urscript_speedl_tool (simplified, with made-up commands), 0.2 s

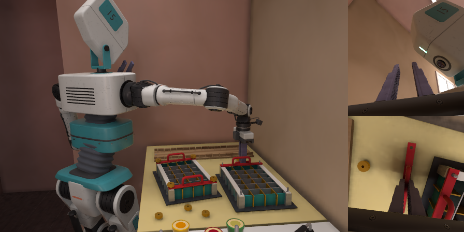R 315 497 1194, 0 100 0, 15 0 -99, 8. L -230 17 1352, 50 -74 -44, -76 -14 -63, 30. Base. Camera 1347, -1 21 98, 100 3 0

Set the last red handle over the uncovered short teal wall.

right: speedl(in_tool([0.000, 0.000, -0.049, 0.00, 0.00, 0.00]), a=5)
right: rq_move(254)
left: speedl(in_tool([0.000, 0.000, 0.000, 0.00, 0.00, 0.00]), a=5)
left: rq_move(195)
set_base([0.000, 0.000, 0.00])
